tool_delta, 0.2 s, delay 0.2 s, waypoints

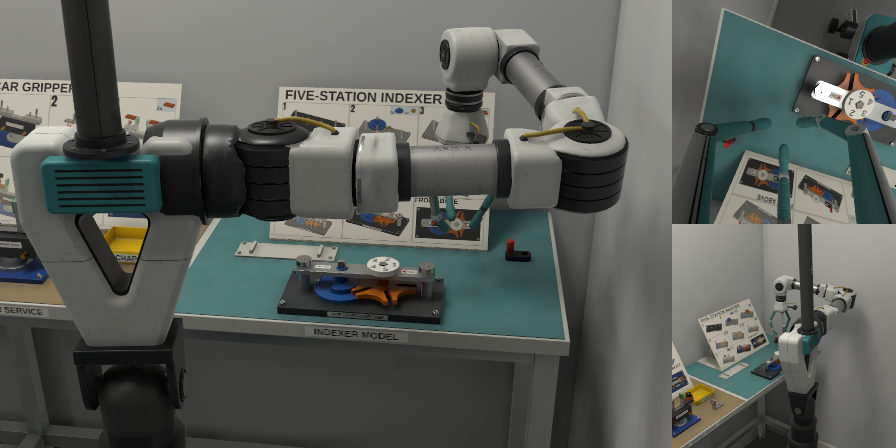R 194 645 1357, -1 100 0, -95 -1 33, 41, tips 0 -27 199, 24 13 199, -23 13 199. Base. Camera 766, -1 43 90, 100 2 0

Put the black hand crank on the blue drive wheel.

R407415529501499480504t500498501i502501501m498502501 B499500500
